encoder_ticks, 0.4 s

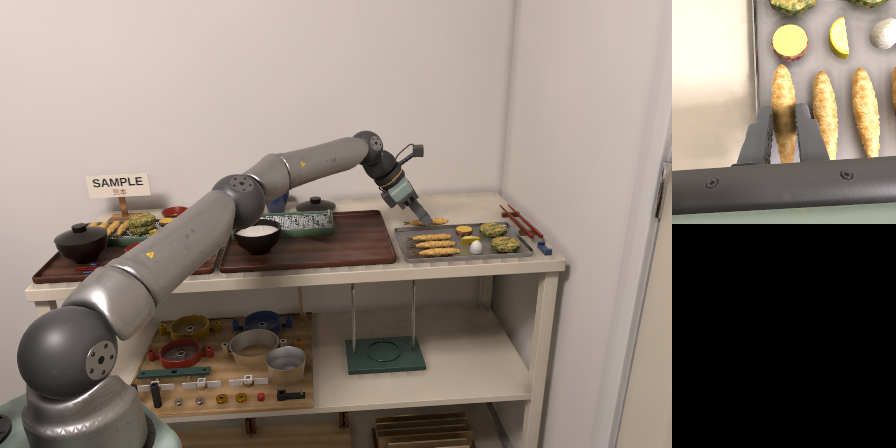R joints -22 75 -64 29 34 62 45, 859 19 864, 45 -42 -79, -68 -73 0, 19. Torso joints 382. Base. Camera -138 -672 1333, 66 65 -37, 69 -72 -4
1801,2901,1325,2380,2434,2755,2563,19,382,0,0,2048

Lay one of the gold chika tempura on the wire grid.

1797,2888,1326,2387,2430,2761,2557,18,382,0,0,2048
